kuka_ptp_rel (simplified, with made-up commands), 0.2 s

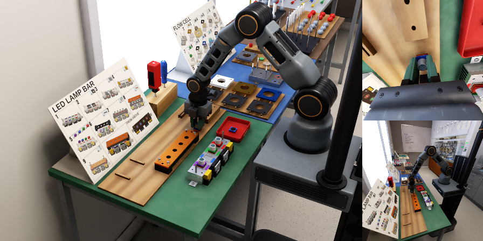R joints 3 41 110 0 29 88, 486 -21 36, 0 0 -100, -100 0 0, 20. Torso joints 586. Base. Camera -155 1264 1029, 40 -72 -56, -87 -48 0

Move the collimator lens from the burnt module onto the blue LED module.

PTP_REL {A1 0.06, A2 -0.22, A3 0.20, A4 0.00, A5 0.03, A6 -0.06}
GRIP(0.0)
